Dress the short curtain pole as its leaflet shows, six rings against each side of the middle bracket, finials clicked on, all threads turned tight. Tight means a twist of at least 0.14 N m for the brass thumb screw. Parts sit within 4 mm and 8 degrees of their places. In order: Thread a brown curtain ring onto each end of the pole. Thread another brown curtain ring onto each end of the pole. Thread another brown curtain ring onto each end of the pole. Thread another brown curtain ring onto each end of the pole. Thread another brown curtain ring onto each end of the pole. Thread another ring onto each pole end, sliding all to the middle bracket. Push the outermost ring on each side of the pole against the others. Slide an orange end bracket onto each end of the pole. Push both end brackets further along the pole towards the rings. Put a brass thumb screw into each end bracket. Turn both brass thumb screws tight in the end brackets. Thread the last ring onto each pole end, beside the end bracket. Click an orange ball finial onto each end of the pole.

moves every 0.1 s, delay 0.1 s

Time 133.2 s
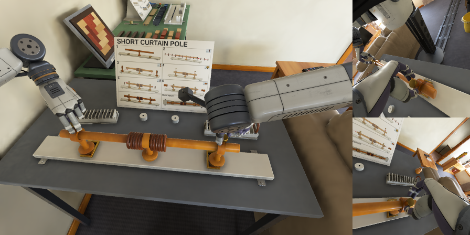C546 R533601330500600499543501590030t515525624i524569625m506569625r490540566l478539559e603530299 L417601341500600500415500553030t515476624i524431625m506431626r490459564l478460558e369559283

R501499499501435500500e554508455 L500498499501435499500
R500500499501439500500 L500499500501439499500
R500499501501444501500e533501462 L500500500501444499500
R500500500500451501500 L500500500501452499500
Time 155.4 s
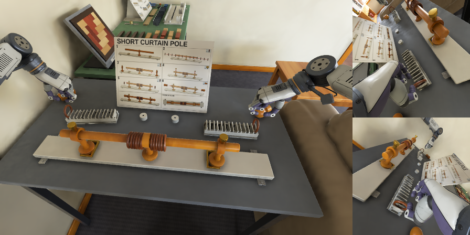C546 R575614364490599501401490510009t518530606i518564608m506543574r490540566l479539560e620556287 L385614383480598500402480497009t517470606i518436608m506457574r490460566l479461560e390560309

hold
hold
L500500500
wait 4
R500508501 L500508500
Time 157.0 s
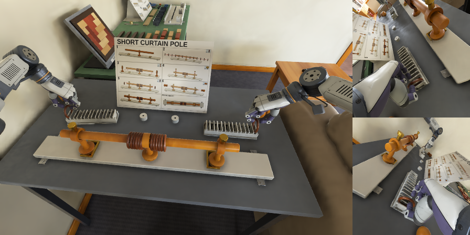C546 R575623364490599501401490510009t518530607i518564608m506543574r490540566l479539560e619560288 L385623383479598500402479497009t517470606i518436608m506457574r490460566l479461560e391564309

hold
Rt500502500i501494500 Lt500498500i500505500
Ri501494500 Li500505500
Rt500501500i501494500 Lt499499500i500505500
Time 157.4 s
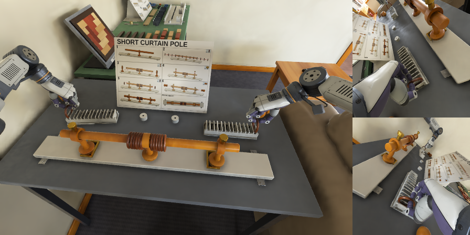C546 R575623364490599501401490510000t518535607i518557609m506543574r490540566l479539560e619560288 L385623383479598500402479497001t518465606i518442608m506457574r490460566l479461560e391564309

Rt500499500i500499499 Lt500498500i501505500
Rt500501499i500498498m500500499r500500499l500500499 Lt500501499i500501499
Rt501504497i501496496m500500497r500500497l500500497 Lt501499498i501502498m500500499r500500499l500500499
Rt501506497i501494497l501500497 Lt501496497i501504497m500500497r500500497l501500497
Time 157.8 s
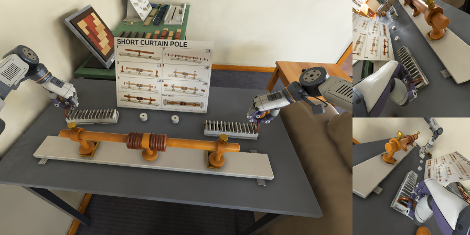C546 R575623364490599501401490510000t518535606i519554608m506543573r490540565l479539559e619560288 L385623383479598500402479497000t518465606i519445608m506457574r490460566l479461560e391564309

Rm500500497r500500497 Lt501494497i501505497
Rt500506498m500500497r500500497l501501497 Lt500494498m500500497r500500497
Ri501495498m500500497 Li500505498m500500497r500500497l501500497
Rm500500497r500500497 Lm500500497r500500497
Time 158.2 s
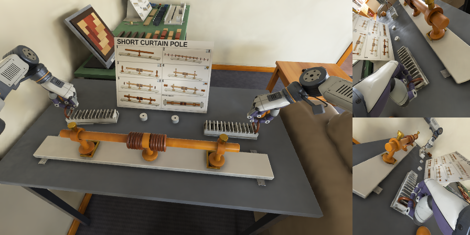C546 R575623364490599501401490510000t518536606i519553608m506543569r490540561l479540555e619560288 L385623383479598500402479497000t518464605i519446607m506456570r490460563l479461556e391564309

Rt501506497i501494497m500500497r500500497l500500498 Lm500500497r500500497
Lt501494498i501506497m500500497r500500497l500500498
R500492500m500500497r500501497l500500498 L500491500
R500475500 L500475500m500500497r500499497l500499498
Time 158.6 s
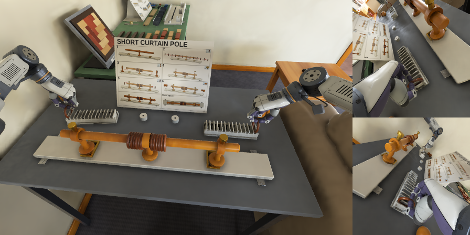C546 R575622364490599501401490510000t518536606i519553608m506543566r490540558l479540553e619560287 L385622383479598500402479497000t518464606i519446608m506456566r491460559l479461553e391564309

R499459498e506480494 L501460498
R496452494501500501500m500501498r499501499l500501499e508477493 L502453494
R489460484501501503500 L506460483500501498500m500499498r499499499l500499499
R479476472500502505500 L511475469500502495500e464495465
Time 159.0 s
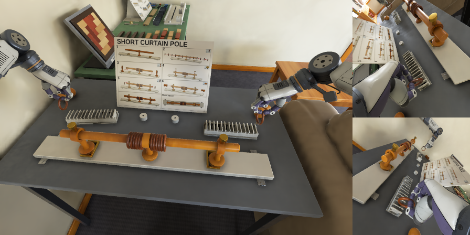C546 R574608363489599502401489510000t518536606i519553608m506544564r490541557l479541552e621554286 L385608382479598500402479497000t518463606i519446608m506456564r491459557l479460552e388559307

R472489461500503506500m500501499r500501499l500501499 L515489455499502494500
R467496454501503507500 L518496447499503493500r500499499l500499499
R467500451501504507500 L517501444499503492500
R471506450500503507500e518503465 L515506443500503492500
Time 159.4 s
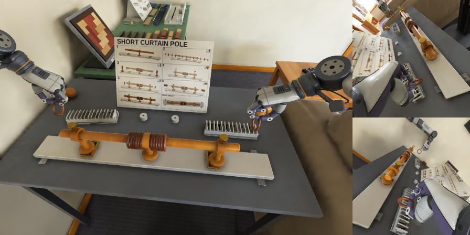C546 R562604346481598504403481514000t518536606i519553608m506545562r490542556l478542551e631553272 L392604363488599501401488501000t518463606i519446608m506455563r490458556l478458551e370559287

R477511453500502505500e514502469 L510511447
R486515458500501503500e512502471 L504516455
R493514469 L500515469499500498500
L499509485
